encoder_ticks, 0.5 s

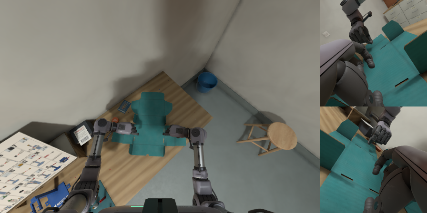R joints -13 -5 106 54 -83 -83, 321 -60 37, 7 38 -92, 17 91 38, 28, tips 15 17 108, 24 76 109, 5 44 74, -11 40 66, -27 37 60. L joints -5 17 96 77 -92 -90, 329 184 38, -2 -39 -92, 5 92 -39, 28, tips 15 -17 108, 24 -76 109, 5 -44 74, -11 -40 66, -27 -37 60. Torso joints 684. Base. Head 0 69. Camera 216 0 851, 36 0 -93, 0 -100 0
1899,1993,3255,2664,1100,1106,28,15,17,108,24,76,109,5,44,74,-11,40,66,-27,37,60,1993,2241,3141,2921,1004,1026,28,15,-17,108,24,-76,109,5,-44,74,-11,-40,66,-27,-37,60,684,0,0,2048,2049,2831

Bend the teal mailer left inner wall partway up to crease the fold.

1909,1995,3190,2668,1134,1063,28,15,16,108,24,76,109,5,44,74,-11,40,67,-27,37,60,2007,2218,3073,2889,1016,971,28,15,-17,109,24,-76,109,5,-44,74,-11,-40,67,-27,-37,60,683,0,0,2048,2048,2831
